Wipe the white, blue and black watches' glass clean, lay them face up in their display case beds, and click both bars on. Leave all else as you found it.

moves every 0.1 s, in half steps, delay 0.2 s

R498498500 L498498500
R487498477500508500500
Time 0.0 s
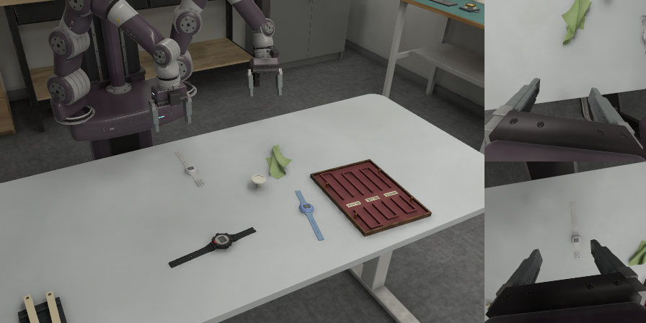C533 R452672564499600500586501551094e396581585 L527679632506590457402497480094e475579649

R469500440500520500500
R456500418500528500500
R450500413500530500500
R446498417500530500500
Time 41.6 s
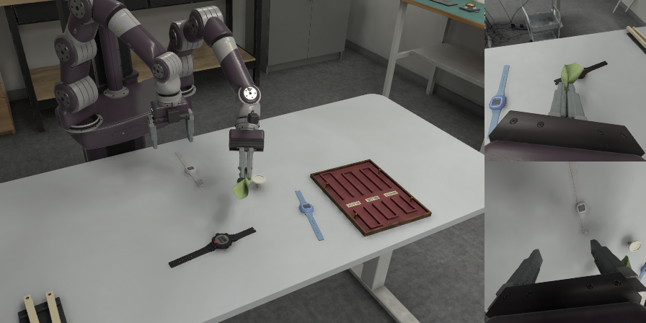C533 R459672539499600500592501540094e403581568 L513678507500565424400499499006e479602597

B516496566
B514496559
B511497549
B509498538
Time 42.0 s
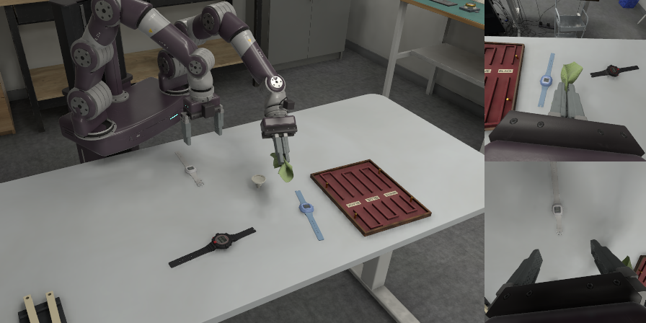C533 R481672547499600500580501560094e423581563 L541678528517565426403499477006e488602610

B506498524
B502499510
hold
hold
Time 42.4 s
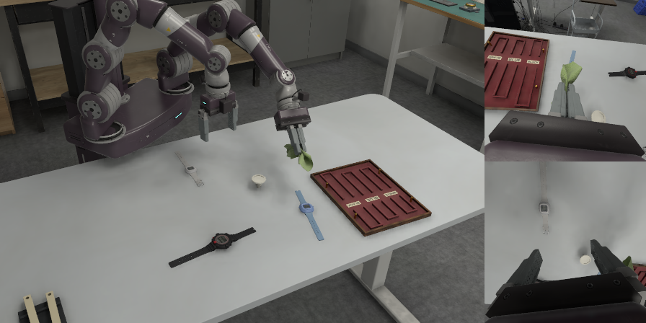C533 R489672552499600500575501566094e429581562 L550678538523565428405499469006e491602614

hold
hold
hold
hold
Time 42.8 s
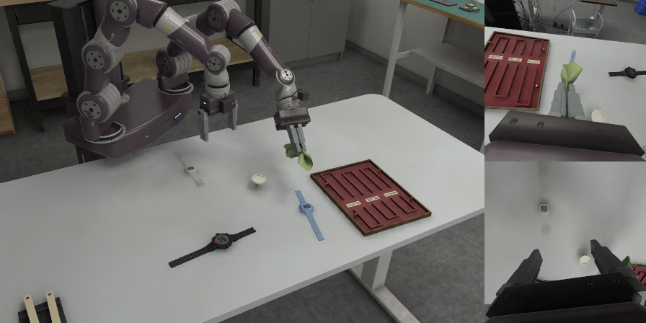C533 R488672552499600500575501566094e429581562 L550678538523565428405499469006e491602614

hold
hold
hold
hold
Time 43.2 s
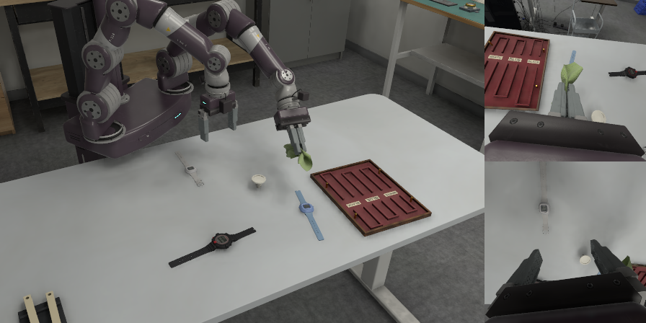C533 R488672552499600500575501566094e429581562 L550678538523565428405499469006e491602614

hold
hold
hold
hold
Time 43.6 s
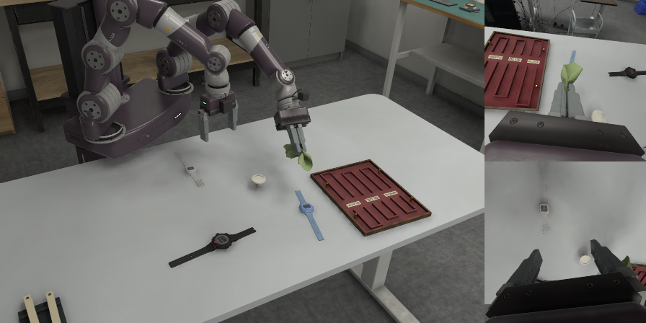C533 R488672552499600500575501566094e429581562 L550678537523565428405499469006e491602614

hold
hold
hold
hold
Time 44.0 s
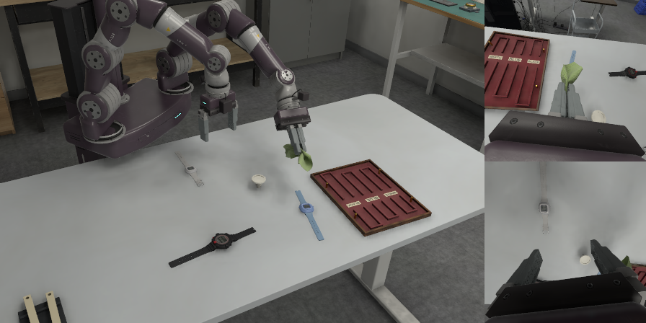C533 R488672552499600500575501566094e429581562 L550678537523565428405499469006e491602614

hold
R486498461500512500500 L457498518502516500500
R474498423500526500500 L416496534502532500500
R467498410500530500500 L402496539502536498500
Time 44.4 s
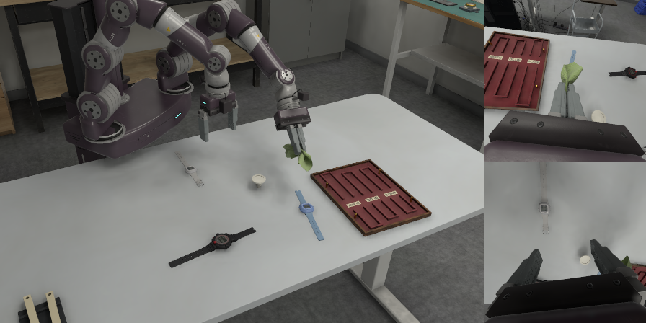C533 R487672548499600500578501563094e428581561 L546678539520566427404500474006e489601616

R465500408500530500500 L400498539504536498500
R463500410498530500500 L402498541504538500500
R456500414498530500500 L402498541504538502500
R450498417498532500500 L402498543504538502500
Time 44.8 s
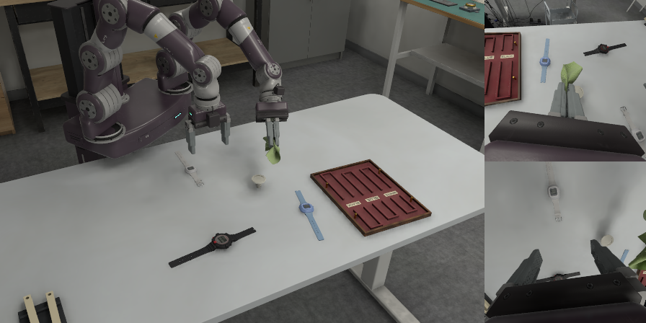C533 R481672531499600502589500546094e427581556 L528678546504567426400502496006e484595620

R446498419498532502500 L400498543504540500500
R442498421498530502500 L400498543504540500500
R438500425498530502500 L402498543504540502500
R434500426498530502500 L402498545504540502500
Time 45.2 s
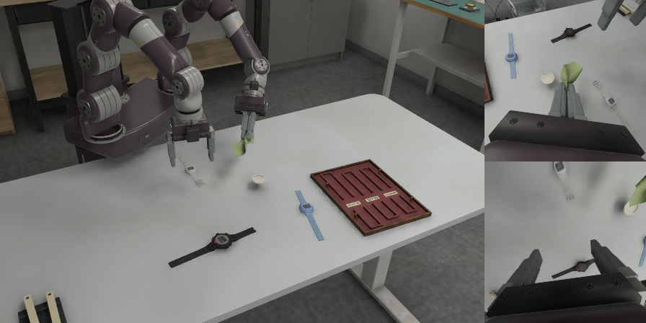C533 R471672513500600502597500524094e423581549 L507677555484569429403502524006e478590625

R435498435498528502500 L401498547504538500500
R458498460498518500500 L401496547504538500500
L402498545504540500500
L403506547504538500500
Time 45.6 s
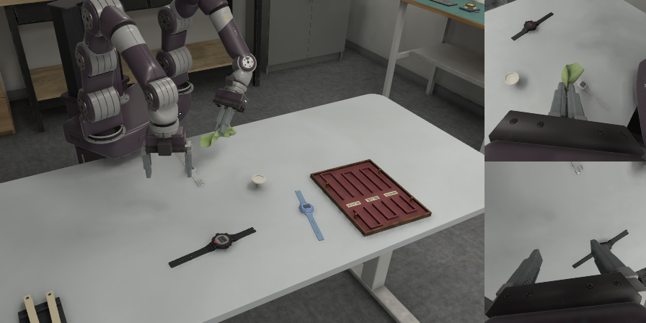C533 R458672498500600502600500503094e419581544 L486677565466571438413502550006e471586629

L408520545504536502500
L434550533502528502500
L463574520502516500500
L485554511
